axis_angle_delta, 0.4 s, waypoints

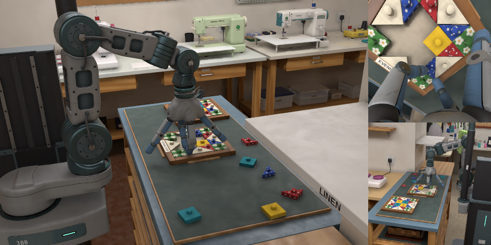R 10 449 44, 0 0 -100, 100 1 0, 21, tips 0 -18 157, 114 0 146, 0 21 157, -114 0 146. Base. Camera 991 192 547, -89 23 -39, 26 96 -4

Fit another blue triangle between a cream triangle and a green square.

position: 0.0 0.0 -0.1; gripper: 2.0; thumb: 0.0 -0.3 0.0; index: 0.6 0.0 -0.5; middle: 0.0 -0.1 0.0; ring: -0.6 0.0 -0.5
base: 0.0 0.0 0.0
